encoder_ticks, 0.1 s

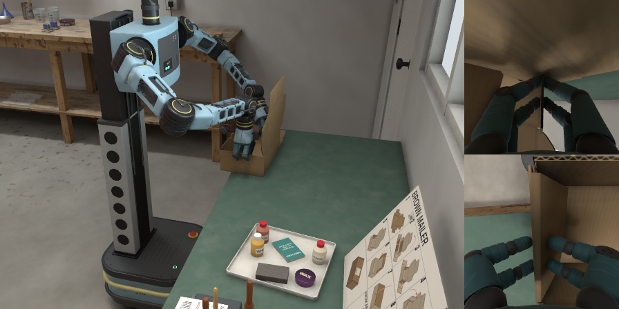R joints 58 34 -81 99 63 -85 -23, 433 -103 816, 0 0 -100, 5 100 0, 18, tips 19 -19 112, 19 16 111, -19 16 111, -19 -15 110. L joints 32 62 -68 101 74 -18 -108, 489 188 789, 50 -55 -67, 72 69 -2, 0, tips 18 7 129, 19 -5 130, -19 -6 130, -19 6 131. Torso joints 713. Base. Camera 768 -1582 1619, -22 86 -46, 97 25 1
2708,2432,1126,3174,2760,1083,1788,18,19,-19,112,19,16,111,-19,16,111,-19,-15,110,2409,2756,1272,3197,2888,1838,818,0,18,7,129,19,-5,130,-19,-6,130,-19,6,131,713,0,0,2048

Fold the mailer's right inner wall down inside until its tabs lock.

2692,2408,1111,3133,2742,1105,1779,19,19,-21,109,19,22,109,-19,22,109,-19,-21,109,2408,2749,1267,3184,2896,1842,803,0,18,-19,112,19,34,97,-19,31,98,-19,-34,97,712,0,0,2048
